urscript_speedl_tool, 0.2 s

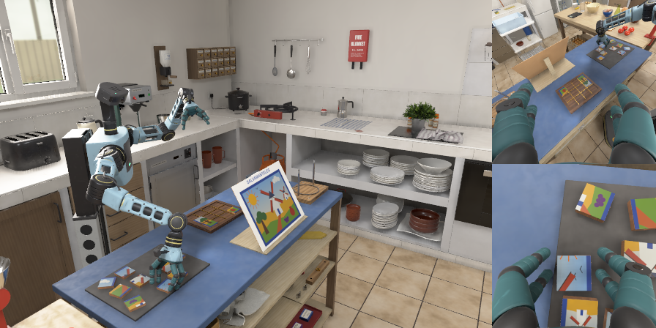R -307 816 1091, -22 89 -40, -88 0 48, 66, tips 19 -41 131, 19 41 131, -19 42 131, -19 -42 131. L -275 412 1885, 30 58 -76, -95 13 -27, 112, tips 19 66 131, 19 -66 131, -19 -66 131, -19 66 131. Base. Camera 848, -1 32 95, 100 2 0

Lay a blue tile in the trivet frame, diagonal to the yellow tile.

speedl(in_tool([-0.004, -0.002, 0.007, 0.00, 0.00, 0.00]), a=5) # right
rq_move(103) # right
set_thumb([0.000, 0.000, 0.000]) # right
set_index([0.000, 0.000, 0.000]) # right
set_middle([0.000, 0.000, 0.000]) # right
set_ring([0.000, 0.000, 0.000]) # right
speedl(in_tool([0.000, 0.000, 0.000, 0.00, 0.00, 0.00]), a=5) # left
rq_move(0) # left
set_thumb([0.000, 0.000, 0.000]) # left
set_index([0.000, 0.000, 0.000]) # left
set_middle([0.000, 0.000, 0.000]) # left
set_ring([0.000, 0.000, 0.000]) # left
set_base([0.000, 0.000, 0.00])
